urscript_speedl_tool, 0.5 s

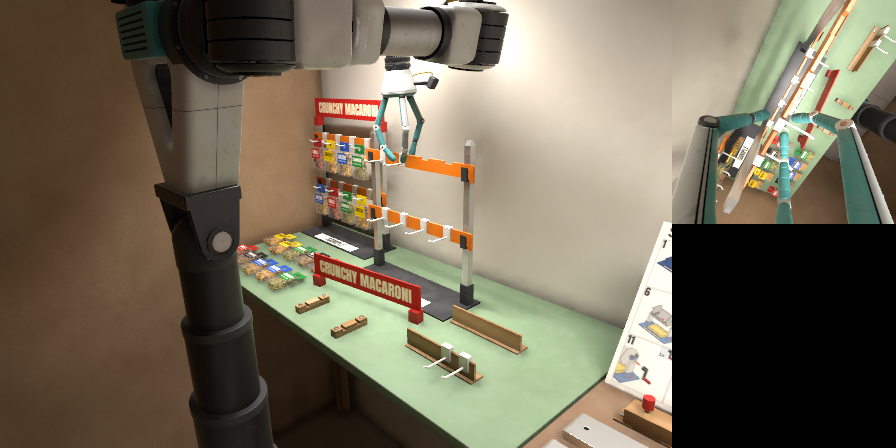R 144 236 1180, 1 100 -2, -82 0 -58, 34, tips 0 -32 200, 17 10 200, -17 10 200. Base. Camera 572, -2 32 95, 100 6 0

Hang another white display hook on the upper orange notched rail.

speedl(in_tool([0.019, 0.016, -0.100, 0.00, 0.00, 0.00]), a=5)
rq_move(205)
set_thumb([0.000, 0.000, 0.000])
set_index([0.000, 0.000, 0.000])
set_middle([0.000, 0.000, 0.000])
set_base([0.000, 0.000, 0.000])
